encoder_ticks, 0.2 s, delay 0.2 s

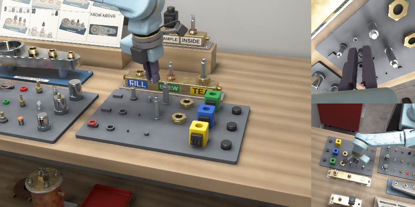R joints 3 71 -72 80 52 84 99, 581 -372 84, 16 -7 -98, -39 -92 0, 9. Torso joints 501. Camera -237 -680 496, 82 31 -49, 34 -94 -3
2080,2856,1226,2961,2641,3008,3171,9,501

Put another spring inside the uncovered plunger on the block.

2156,2886,1229,2693,2569,3100,3288,6,501
